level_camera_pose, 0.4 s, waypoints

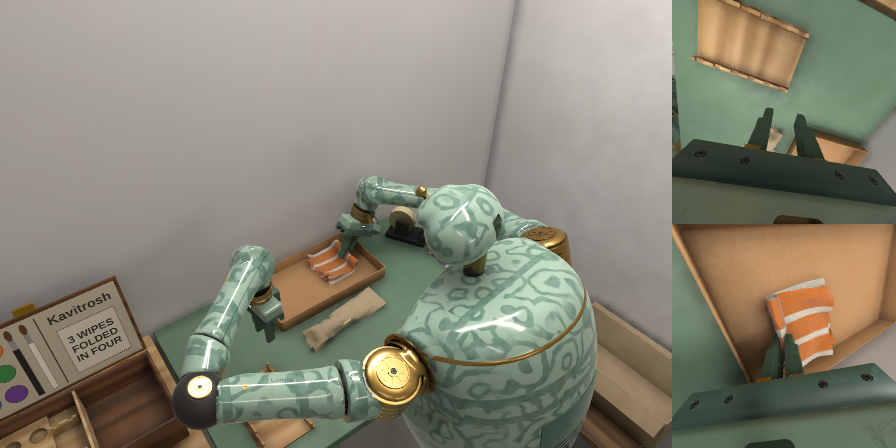R -16 1060 1149, -41 87 -28, -71 -49 -50, 5. L -195 946 777, 0 100 1, -66 -1 75, 31. Base. Camera 1087, -2 64 77, 100 4 0
R496765537459587472429451450005 L451736444500600501434499575031 B500500500

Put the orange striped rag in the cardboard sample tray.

R495765537459587472429451450011 L451736444500600501434500575031
